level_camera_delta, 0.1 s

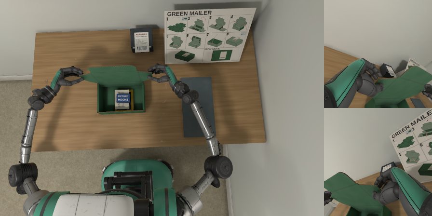R -52 947 337, -95 30 10, 9 -2 100, 16, tips 15 31 124, 21 62 125, 4 63 125, -13 61 122, -28 64 109. L -378 942 324, 93 31 18, 18 3 -98, 18, tips 15 -31 124, 21 -64 125, 4 -63 125, -13 -60 121, -28 -64 109. Base. Camera 1928, 0 98 18, 100 0 0

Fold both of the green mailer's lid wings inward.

R492500499500500500492t500504500i500495500m500495500r500494500l500495500 L505500500500500500492t500495500i500503500m500505500r500505500l500505500
